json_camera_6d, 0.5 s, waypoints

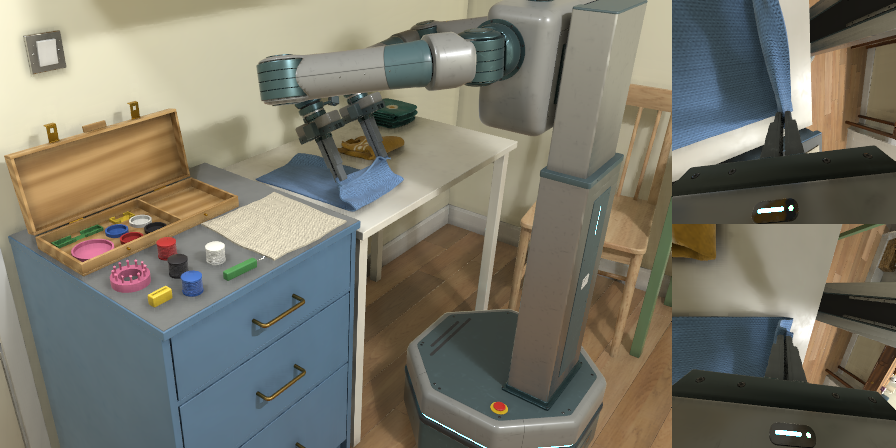R 129 -201 1918, 39 91 11, 69 -22 -69, 3. L 11 -126 1775, 39 91 11, 69 -22 -69, 4. Base. Camera 1548, 1 -89 -46
{"right": {"position": [0.129, -0.201, 1.918], "rotation": [0.604, -0.346, 0.718, 0.693, -0.217, -0.687], "gripper": 0.003}, "left": {"position": [0.011, -0.126, 1.775], "rotation": [0.605, -0.343, 0.719, 0.694, -0.216, -0.687], "gripper": 0.004}, "base": [0.000, 0.000, 0.000]}

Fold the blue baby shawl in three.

{"right": {"position": [0.091, -0.187, 1.957], "rotation": [0.607, -0.341, 0.718, 0.623, -0.356, -0.696], "gripper": 0.001}, "left": {"position": [-0.024, -0.113, 1.810], "rotation": [0.606, -0.336, 0.721, 0.627, -0.357, -0.693], "gripper": 0.000}, "base": [0.000, 0.000, 0.000]}
